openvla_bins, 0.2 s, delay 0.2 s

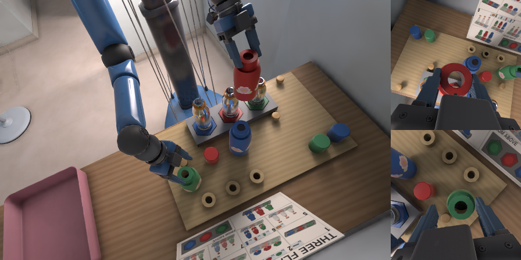R -37 127 667, 51 46 73, -26 89 -38, 70. L 145 -201 576, 44 79 43, -84 53 -10, 52. Base. Camera 829, -15 -43 -89

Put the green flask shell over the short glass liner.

128 129 128 128 128 128 190 120 126 133 128 128 128 128 128 128 128
